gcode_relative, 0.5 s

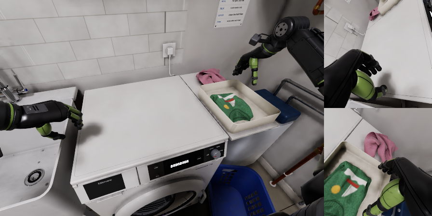R 515 -546 1001, -15 1 -99, 99 -9 -15, 96, tips 15 -12 123, 21 106 124, 4 106 125, -13 107 122, -28 104 102. L 449 157 976, 22 -5 -97, -45 88 -15, 35, tips 15 -22 124, 21 -72 125, 4 -71 125, -12 -72 122, -27 -74 109. Base. Head -18 42. Camera 101 -27 1317, 71 -23 -67, -31 -95 0

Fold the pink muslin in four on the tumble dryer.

T1 G91 G1 X0.8 Y-0.1 Z-0.5
T2 G91 G1 X0.9 Y-0.1 Z-0.4 A0.1 B0.1 C0.0 S35.2
M100 (base) 9.0 -4.8 8.5
